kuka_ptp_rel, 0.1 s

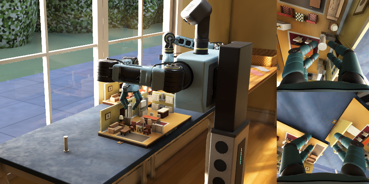R joints 86 81 -70 115 -84 104 94, 401 -361 200, 0 0 -100, -50 86 0, 57, tips 19 -36 131, 19 37 131, -19 36 131, -19 -36 131. L joints 93 20 -96 100 -86 85 93, 413 6 106, -3 -1 -100, 97 22 -3, 24, tips 19 20 131, 19 -20 131, -19 -19 131, -19 20 131. Torso joints 645. Base. Camera -562 1486 671, 51 -82 -27, -84 -54 1

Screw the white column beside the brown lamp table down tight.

R: GRIP(56.9)
L: PTP_REL {A1 0.11, A2 0.56, A3 -0.13, A4 0.00, A5 -0.08, A6 -0.31, A7 11.67}
L: GRIP(22.9)
L: SET_thumb({thumb_x 0.0, thumb_y -3.0, thumb_z 0.0})
L: SET_index({index_x 0.0, index_y 2.5, index_z 0.5})
L: SET_middle({middle_x 0.0, middle_y 1.5, middle_z 0.2})
L: SET_ring({ring_x 0.0, ring_y -1.7, ring_z 0.3})
